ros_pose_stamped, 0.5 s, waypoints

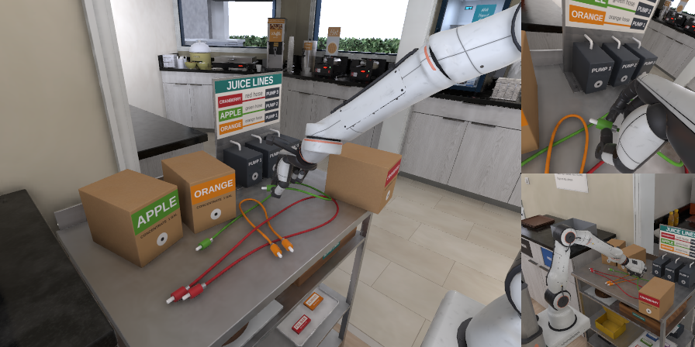R 681 -84 62, 29 18 -94, 66 -75 6, 3, tips 25 49 154, 26 82 156, 9 64 89, -14 62 79, -31 60 72. Base. Camera 172 521 504, 62 -66 -44, -72 -69 2
pose: {position: {x: 0.6808, y: -0.0839, z: 0.0624}, orientation: {x: -0.920, y: -0.350, z: -0.173, w: 0.035}}
gripper: {position: 0.0030}
thumb: {thumb_x: 0.0254, thumb_y: 0.0488, thumb_z: 0.1537}
index: {index_x: 0.0255, index_y: 0.0823, index_z: 0.1564}
middle: {middle_x: 0.0092, middle_y: 0.0640, middle_z: 0.0889}
ring: {ring_x: -0.0142, ring_y: 0.0616, ring_z: 0.0794}
little: {little_x: -0.0313, little_y: 0.0596, little_z: 0.0720}
base: {forward: 0.0000, left: 0.0000, turn_left: 0.000}

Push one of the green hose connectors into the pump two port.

pose: {position: {x: 0.7385, y: -0.2056, z: 0.0547}, orientation: {x: -0.977, y: -0.108, z: -0.185, w: 0.001}}
gripper: {position: 0.0000}
thumb: {thumb_x: 0.0284, thumb_y: 0.0717, thumb_z: 0.1427}
index: {index_x: 0.0307, index_y: 0.0593, index_z: 0.1427}
middle: {middle_x: 0.0093, middle_y: 0.0639, middle_z: 0.0890}
ring: {ring_x: -0.0143, ring_y: 0.0619, ring_z: 0.0791}
little: {little_x: -0.0303, little_y: 0.0587, little_z: 0.0721}
base: {forward: -0.0002, left: 0.0000, turn_left: 0.000}
